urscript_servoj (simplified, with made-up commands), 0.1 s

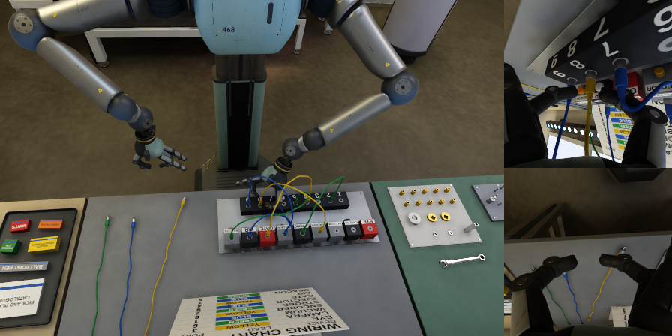R joints 73 75 -114 128 -54 -31 43, 322 -335 118, 10 0 -100, -2 100 0, 27, tips 0 -23 129, 23 103 129, 0 22 130, -23 103 129. L joints 63 38 -117 106 -8 -32 -8, 459 35 66, 39 -46 -80, 73 69 -4, 26, tips 0 23 129, 23 -97 134, 0 -21 130, -23 -102 129. Torso joints 846. Base. Camera 971 -95 1049, -56 10 -83, 10 99 5
right: servoj([1.2737, 1.3028, -1.9869, 2.2290, -0.9442, -0.5426, 0.7521])
right: rq_move(200)
right: set_thumb([0.000, -0.023, 0.129])
right: set_index([0.023, 0.103, 0.129])
right: set_middle([0.000, 0.022, 0.130])
right: set_ring([-0.023, 0.103, 0.129])
left: servoj([1.0909, 0.6703, -2.0367, 1.8549, -0.1319, -0.5621, -0.1474])
left: rq_move(202)
left: set_thumb([0.000, 0.023, 0.129])
left: set_index([0.023, -0.097, 0.134])
left: set_middle([0.000, -0.021, 0.130])
left: set_ring([-0.023, -0.102, 0.129])
set_torso([0.846])
set_base([0.000, 0.000, 0.0000])

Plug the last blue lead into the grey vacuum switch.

right: servoj([1.2716, 1.3017, -1.9881, 2.2268, -0.9404, -0.5433, 0.7498])
right: rq_move(201)
right: set_thumb([0.000, -0.023, 0.128])
right: set_middle([0.000, 0.022, 0.131])
left: servoj([1.1332, 0.7002, -2.0381, 1.9320, -0.1697, -0.5939, -0.1142])
left: rq_move(205)
left: set_index([0.023, -0.101, 0.131])
left: set_ring([-0.023, -0.103, 0.129])
set_torso([0.847])
set_base([0.000, 0.000, -0.0004])
